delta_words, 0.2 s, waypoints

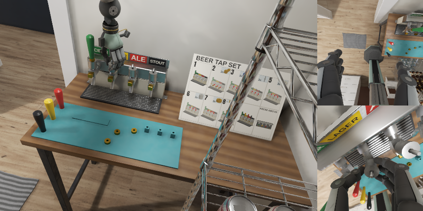R -143 490 798, 0 100 0, 79 0 -61, 29, tips 0 -20 144, 23 17 145, 0 26 147, -23 17 145. L -573 128 760, 0 100 0, 98 0 -17, 126, tips 0 76 145, 23 -74 147, 0 -74 147, -23 -74 147. Base. Camera 671, 8 66 75, 99 -12 0

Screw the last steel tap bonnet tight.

R right 1 away 1 cw 25 close 15t500515494i500495499m500484496r500495499 L right 0 B500500500
